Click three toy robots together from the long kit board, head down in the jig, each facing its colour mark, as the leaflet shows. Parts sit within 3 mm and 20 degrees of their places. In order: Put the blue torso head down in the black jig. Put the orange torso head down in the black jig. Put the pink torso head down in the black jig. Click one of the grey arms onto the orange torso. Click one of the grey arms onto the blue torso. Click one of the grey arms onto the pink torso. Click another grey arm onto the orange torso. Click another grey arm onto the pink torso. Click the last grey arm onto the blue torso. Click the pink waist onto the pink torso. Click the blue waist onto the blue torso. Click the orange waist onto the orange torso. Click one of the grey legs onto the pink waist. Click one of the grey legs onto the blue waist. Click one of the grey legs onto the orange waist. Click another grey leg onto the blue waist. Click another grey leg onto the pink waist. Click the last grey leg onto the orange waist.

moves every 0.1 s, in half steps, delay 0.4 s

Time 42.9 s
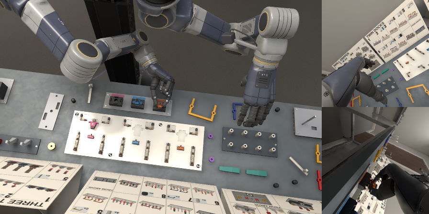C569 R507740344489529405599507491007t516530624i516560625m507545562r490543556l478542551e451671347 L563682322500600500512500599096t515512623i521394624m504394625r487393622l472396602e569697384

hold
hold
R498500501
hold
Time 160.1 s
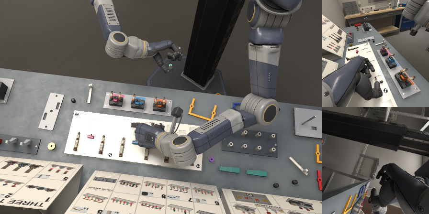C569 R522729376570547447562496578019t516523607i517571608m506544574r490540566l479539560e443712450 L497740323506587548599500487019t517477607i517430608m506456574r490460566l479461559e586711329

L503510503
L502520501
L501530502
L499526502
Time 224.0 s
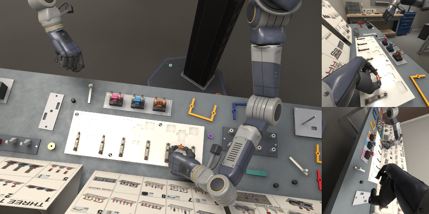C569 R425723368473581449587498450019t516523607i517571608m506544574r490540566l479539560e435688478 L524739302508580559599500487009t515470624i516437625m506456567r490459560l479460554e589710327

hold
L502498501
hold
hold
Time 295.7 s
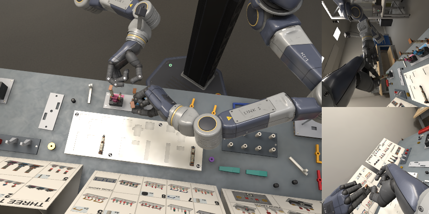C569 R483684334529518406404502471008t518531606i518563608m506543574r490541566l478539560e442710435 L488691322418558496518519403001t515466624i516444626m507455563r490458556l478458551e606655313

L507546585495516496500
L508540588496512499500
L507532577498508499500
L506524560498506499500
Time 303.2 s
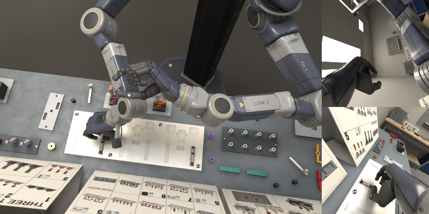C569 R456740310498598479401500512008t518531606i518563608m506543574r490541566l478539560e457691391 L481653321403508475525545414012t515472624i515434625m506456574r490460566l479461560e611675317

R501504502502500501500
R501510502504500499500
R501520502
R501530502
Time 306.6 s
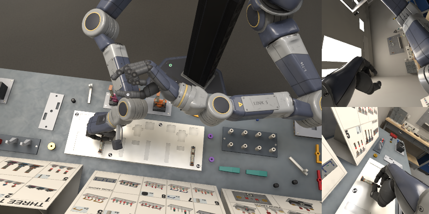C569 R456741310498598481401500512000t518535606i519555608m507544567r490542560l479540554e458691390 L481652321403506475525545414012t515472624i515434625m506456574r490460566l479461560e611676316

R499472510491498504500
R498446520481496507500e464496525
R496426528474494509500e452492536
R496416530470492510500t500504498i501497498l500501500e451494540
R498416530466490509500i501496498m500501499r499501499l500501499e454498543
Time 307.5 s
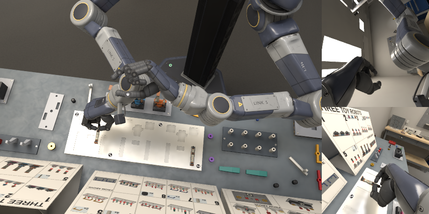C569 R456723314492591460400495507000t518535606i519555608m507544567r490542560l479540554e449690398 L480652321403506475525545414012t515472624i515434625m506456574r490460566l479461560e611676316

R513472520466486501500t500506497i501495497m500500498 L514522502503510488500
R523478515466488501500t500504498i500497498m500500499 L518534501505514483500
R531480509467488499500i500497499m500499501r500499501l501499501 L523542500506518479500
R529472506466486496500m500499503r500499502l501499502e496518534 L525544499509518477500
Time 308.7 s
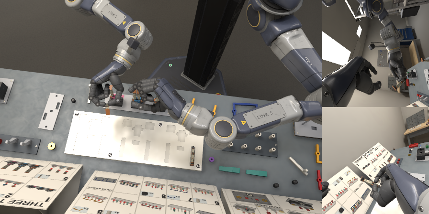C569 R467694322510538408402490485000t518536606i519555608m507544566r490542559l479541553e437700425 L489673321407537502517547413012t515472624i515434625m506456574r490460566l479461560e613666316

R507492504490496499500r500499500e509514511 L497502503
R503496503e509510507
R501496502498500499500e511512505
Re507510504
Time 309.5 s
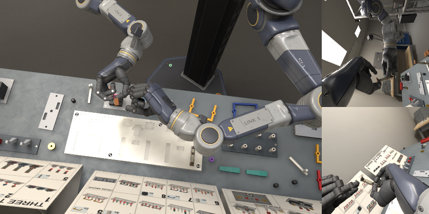C569 R473689323519517403403487479000t518536606i519555608m507544567r490541559l478541554e443711434 L484678321410544507517548414012t515472624i515434625m506456574r490460566l479461560e606665313

L498504501501502504500
L494508500504504507500
L482512503
L472512504
L469512506
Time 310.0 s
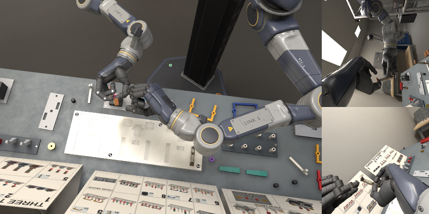C569 R473689323519517403403487479000t518536606i519555608m507544567r490541559l478541554e443711434 L484678321410543507516548414012t515472624i515434625m506456574r490460566l479461560e606665313

L473510507
L484506504
L495502503
hold
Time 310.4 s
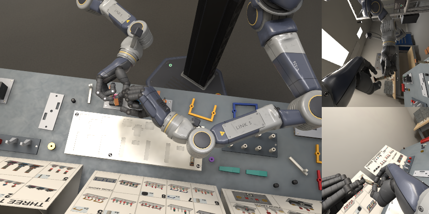C569 R473689323519517403403487479000t518536606i519555608m507544567r490541559l478541554e443711434 L480681321409540509514550414012t515472624i515434625m506456574r490460566l479461560e602669312

hold
hold
Lt500497500i500503500
Lt500496500i500504500
hold
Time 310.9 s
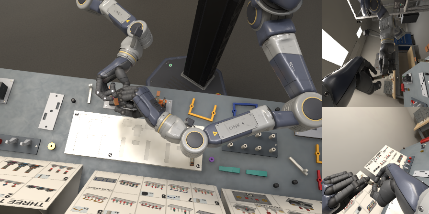C569 R473689323519517403403487479000t518536606i519555608m507544567r490541559l478541554e443711434 L477682322409540509514550414012t515472624i515434625m506456574r490460566l479461560e599670311

Lt500497500i500504500
Lt500497500i500504500
Lt500497500i500504500
Lt500497500i500504500
Lt500497500i501504500
Lt500501500i500501500
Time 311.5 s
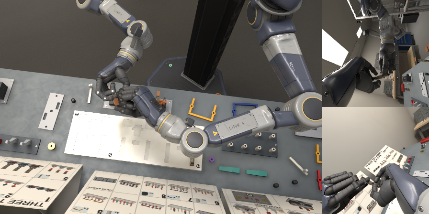C569 R473689323519517403403487479000t518536606i519555608m507544567r490541559l478541554e443711434 L477682322409540509514550414006t515468624i515438625m506456574r490460566l479461560e599670311

Lt501496498i501505498m500500499r500500499l500500499
Lt501491497i501509496m500500497r500500497l500500497
Lt501487496i502512496l501500497
Li502510496m500500497r500500497
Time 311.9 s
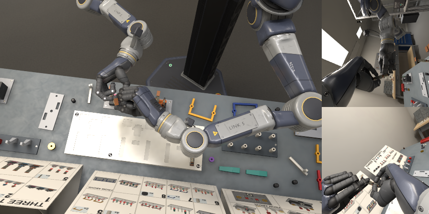C569 R473689323519517403403487479000t518536606i519555608m507544567r490541559l478541554e443711434 L477682322409540509514550414002t515466624i516442626m506456574r490460566l479461560e599670311

Lm500500497r500500497l501499497
Li502511496m500500497
Lm500500497r500500497
Lm500500497r500500497l500500498
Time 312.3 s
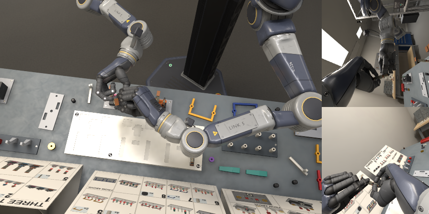C569 R473689323519517403403487479000t518536606i519555608m507544567r490541559l478541554e443711434 L477682322409540509514550414000t515465624i516443625m506456572r490460563l479461557e599670311

Rt501502499
Rt500501500i500499500 Lm500500497r500499497l500500498
Rt500499500i500501500
Rt500498500i500503500 Lm500500497l500499498
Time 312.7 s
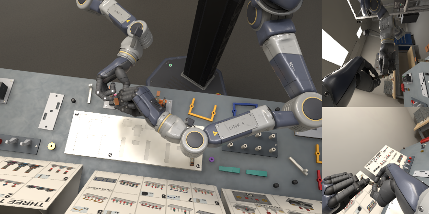C569 R473689323519517403403487479000t518536606i519555608m507544567r490541559l478541554e443711434 L477682322409540509514550414000t515464624i516443625m506456568r490460560l479460554e599670311

Rt500496502i500504500
Rt500494501i499508500m500500501r500500501l500500501 Lm500499498r499499499
Rt500497500i499506500m500500504r500500502l500500502
Rm500500505r500500503l500500503
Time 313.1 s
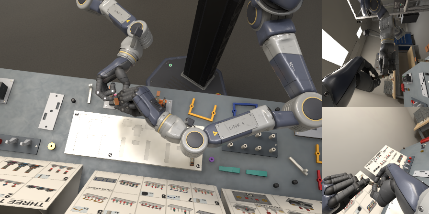C569 R473689323519517403403487479000t518535606i519555608m507544567r490541559l478541554e443711434 L477682322409540509514550414000t515464624i517443625m506456565r491459557l479460552e599670311

Rm500500505r500501503l500500502 Lt502489497r500498499l500499500
Rm500500504r500500502l500500502
Rr500500502
hold
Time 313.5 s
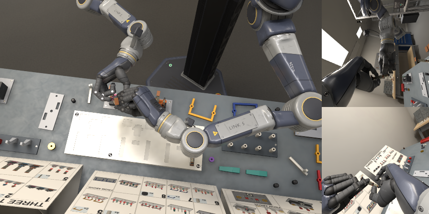C569 R473689323519517403403487479008t518530607i518563608m507544569r490541561l478541555e443711434 L477682322409540509514550414000t515464624i517443625m506455563r490458556l479459551e599670311

Rr500500502l500499501
R500498506
R499498510r500499501
R498498516r500499501l501500501
R498496522l501500501
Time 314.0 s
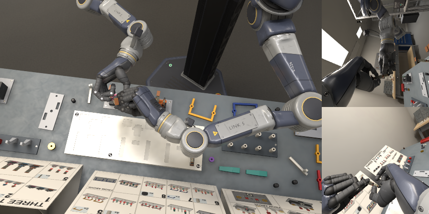C569 R473689323519517403403487479008t518531607i518563608m507544574r490541564l478541558e443711434 L477682322409540509514550414000t515464624i517443625m506455563r490457556l478458551e599670311

R496494530
R495494532l500499501
R495494526
R496496520e493494517
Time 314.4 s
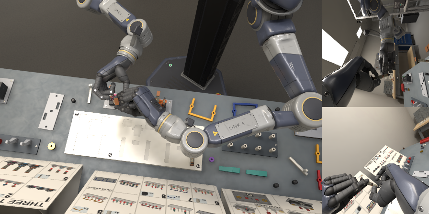C569 R473689325519517403403487479008t518531607i518563608m507544574r490541565l478540559e443712436 L477682322409540509514550414000t515464624i517443625m506455563r490457556l478458551e599670311

R499498512
hold
hold
hold
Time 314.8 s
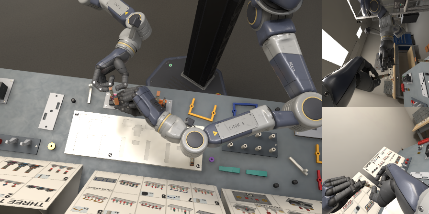C569 R471687331519517403403487479008t518531607i518563608m507544574r490540566l478539560e443712442 L477682322409540509514550414000t515464624i517443625m506455563r490457556l478458551e599670311

hold
R493486504499500504500 L510500507494506498500
R484470506500500508500 L522502510487512496500
R475458507499502512500 L532504511481516495500
R469452508498502514500e473466501 L536508512477520491500
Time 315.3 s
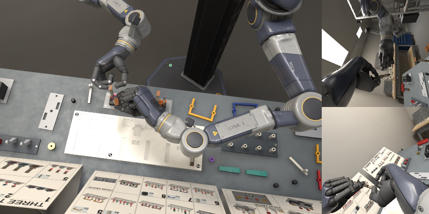C569 R471687332519517403403487479008t518531607i518563608m507544574r490540566l478539560e443712443 L477682322409540509514550414000t515464624i517443625m506455563r490457556l478458551e599670311

R473456509501502513500e470464502 L529518515474522490500
R479466507500502508500e479472500 L520528516474520488500
R488480505499502504500 L520536512474520488500
L519542507474520490500
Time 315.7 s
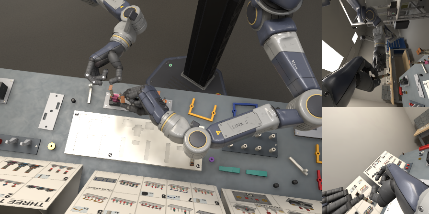C569 R467681333517517403404481480008t518531607i518563608m507544574r490540566l478539560e440709443 L482683323411544513507540409000t515464624i517443625m506455563r490457556l478458551e600666311

L503554520476520491500
L483562537479520494500
R499500502 L462562552485516496500e440506491
L450558559488512497500e434510491
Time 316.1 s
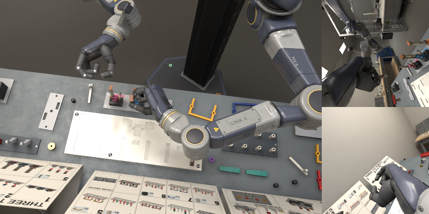C569 R463675334515518403405475481008t518531607i518563608m507544574r490540566l478539560e435703444 L487691326418554516494521402000t515464624i517443625m506455563r490457556l478458551e599660311

L445556561492510498500e428516496
L446552559494508498500e434520500
L452542551494504500500
L464532540496504501500
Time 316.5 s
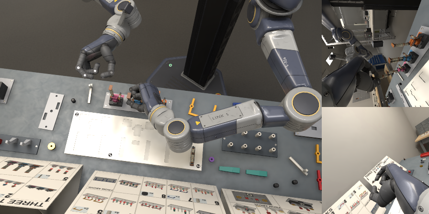C569 R463675334515518403405475481008t518531607i518563608m507544574r490540566l478539560e435703444 L482704334422560519481508402000t516464624i517443625m506455563r490457556l478458551e590660309

R504498501499500502500 L481530522
L493532509
L499526502
L502516501
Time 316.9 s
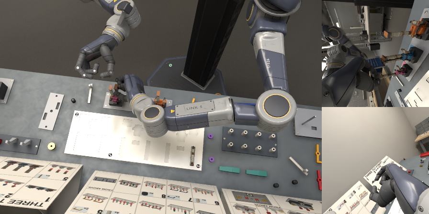C569 R462675334515518403405476481008t518531607i518563608m507544574r490540566l478539560e435703443 L471715346424561521476503403000t516464624i517443625m506455563r490457556l478458551e576663309

L502508501
hold
L502500501
L502500501
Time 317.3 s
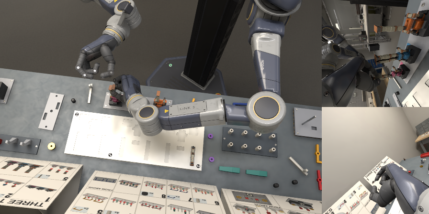C569 R463675334515518403405475481008t518531607i518563608m507544574r490540566l478539560e435703443 L469721348424561521475503403000t516464624i517443625m506455563r490457556l478458551e572667310

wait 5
L504498501
Lt503489496i501510496
hold
hold
L500500506498496499500
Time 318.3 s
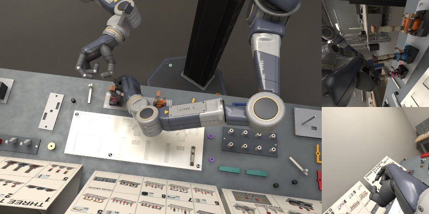C569 R463675334515518403405475481008t518531607i518563608m507544574r490540566l478539560e435703443 L469722348424561521475503403000t516464624i517443625m506455563r490457556l478458551e572668310

L502500509498492499500
L502502507498494499500
L501506502t500490497
L501508502
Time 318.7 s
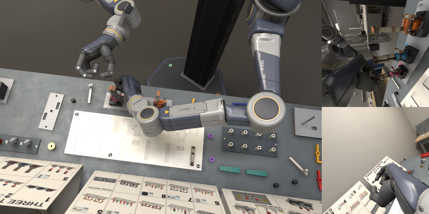C569 R463675334515518403405475481008t518531607i518563608m507544574r490540566l478539560e435703443 L469722348424561521475503403000t517464624i516442625m506455563r490457556l478458551e572668310

R502500501 L501508502
L501506502
L502506501
L502504501
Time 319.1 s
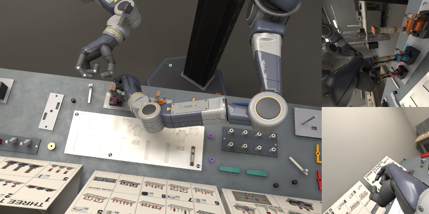C569 R463675334515518403405475481008t518531607i518563608m507544574r490540566l478539560e435703443 L469723348424562517479502402000t517464624i516442625m506455563r490457556l478458551e573668310

hold
hold
hold
L499498502
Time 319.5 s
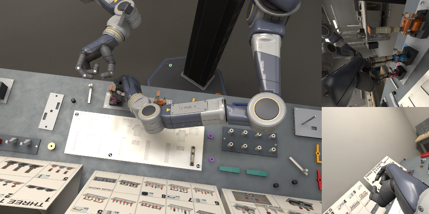C569 R463675334515518403405475481008t518531607i518563608m507544574r490540566l478539560e435703443 L469725348423562517479502402000t516464624i516442625m506455563r490457556l478458551e573669310

L501494502
L501492502
L502492501
hold
hold
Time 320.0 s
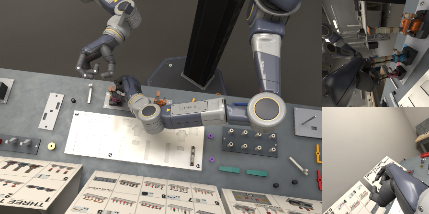C569 R463675334515518403405475481008t518531607i518563608m507544574r490540566l478539560e435703443 L469725348424562517479502402000t516464624i516442625m506455563r490457556l478458551e573669310

L501498502
hold
hold
L502494501
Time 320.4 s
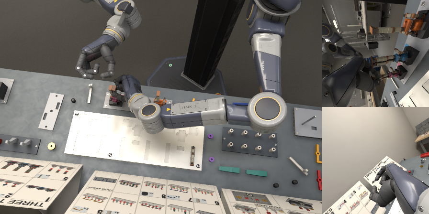C569 R463675334515518403405475481008t518531607i518563608m507544574r490540566l478539560e435703443 L469724348424562517479502402000t516464624i516442625m506455563r490457556l478458551e573668310

L504492501
L504494501
hold
hold
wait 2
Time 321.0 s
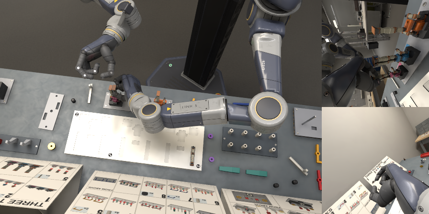C569 R463675334515518403405475481008t518531607i518563608m507544574r490540566l478539560e435703443 L469723348424562517479502402000t516464624i516442625m506455563r490457556l478458551e573668310

Lt500489496
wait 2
L499500502493506502500
L500500500489512503500
L500502500491508502500
L501504502
